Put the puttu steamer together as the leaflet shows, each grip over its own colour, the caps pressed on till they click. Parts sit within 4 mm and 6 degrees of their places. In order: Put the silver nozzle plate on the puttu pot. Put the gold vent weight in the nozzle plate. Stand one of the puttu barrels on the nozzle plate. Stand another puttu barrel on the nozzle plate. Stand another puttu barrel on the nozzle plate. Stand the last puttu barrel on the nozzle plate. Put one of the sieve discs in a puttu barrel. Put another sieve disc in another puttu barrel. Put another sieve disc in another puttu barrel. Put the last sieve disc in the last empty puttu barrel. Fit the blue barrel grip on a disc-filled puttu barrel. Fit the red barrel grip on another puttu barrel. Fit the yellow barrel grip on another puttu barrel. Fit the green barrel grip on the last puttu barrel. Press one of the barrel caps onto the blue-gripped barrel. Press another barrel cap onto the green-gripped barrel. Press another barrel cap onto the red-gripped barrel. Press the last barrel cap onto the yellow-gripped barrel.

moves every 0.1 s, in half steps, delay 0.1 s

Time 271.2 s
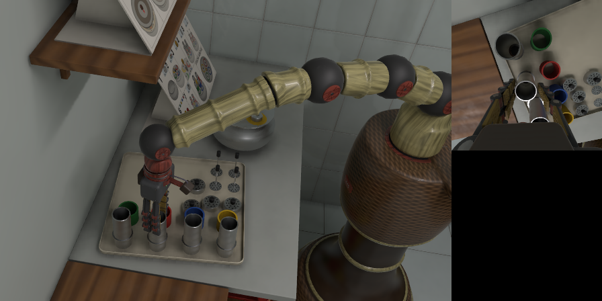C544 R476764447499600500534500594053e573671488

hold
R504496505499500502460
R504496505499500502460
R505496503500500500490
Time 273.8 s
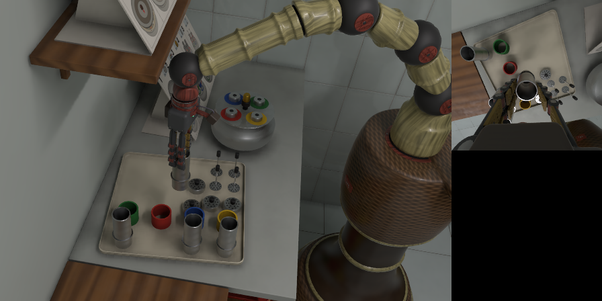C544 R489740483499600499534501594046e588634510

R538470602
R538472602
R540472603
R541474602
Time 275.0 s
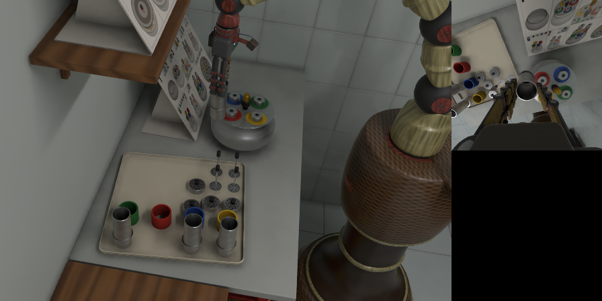C544 R514725548499600499534501594046e612613538

R544482596
R542488588
R538496579
R530508561
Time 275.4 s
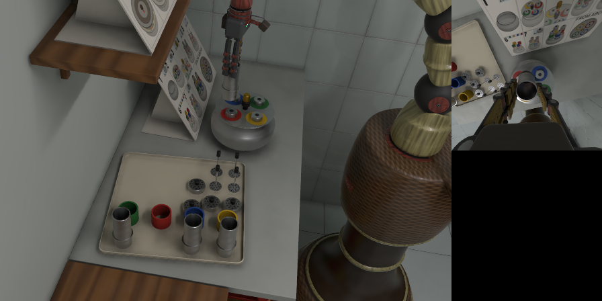C544 R523722569499600499534501594046e618610545

R522518542
R511522520
R506518506
R504510498
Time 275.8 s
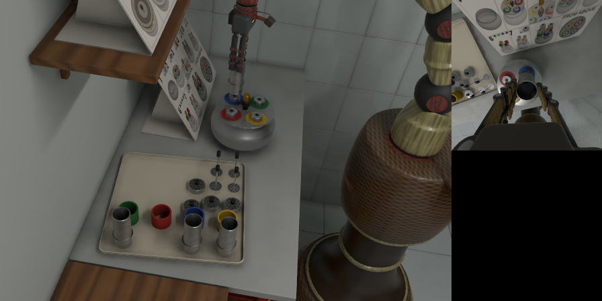C544 R528726581499600500534501594046e618611549

hold
hold
hold
hold
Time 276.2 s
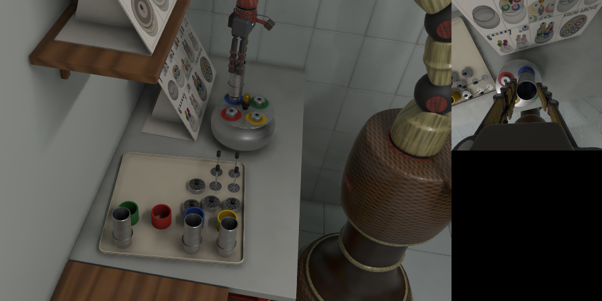C544 R528728581500600500534500594046e618611549

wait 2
R502496497
R501494494
R501494494
hold
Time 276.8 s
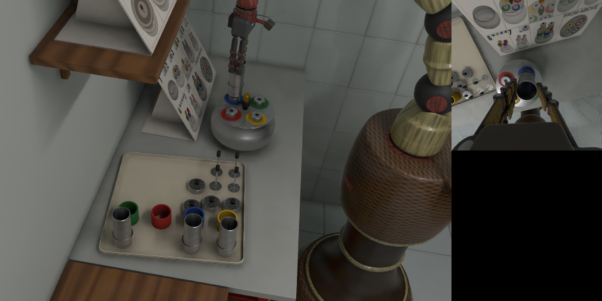C544 R528728581500600500534500594046e618611549

hold
hold
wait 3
R504502498
R505506499502500501500
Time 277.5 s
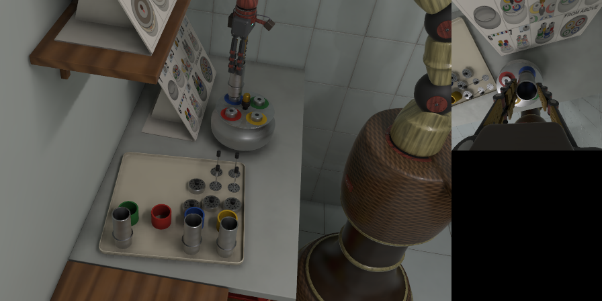C544 R528727581500600500534500594046e618611548

R504510500
R503510499
R504514498
R504514498
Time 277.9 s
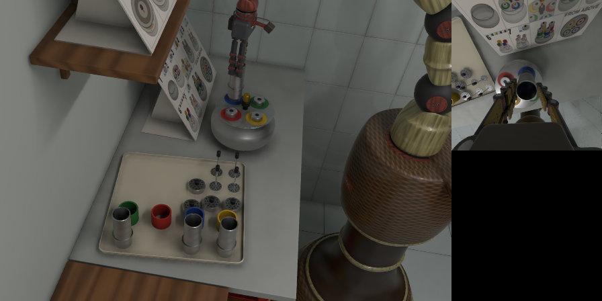C544 R528730581499600501534500594046e617612549

R504514498
R504512498
hold
hold
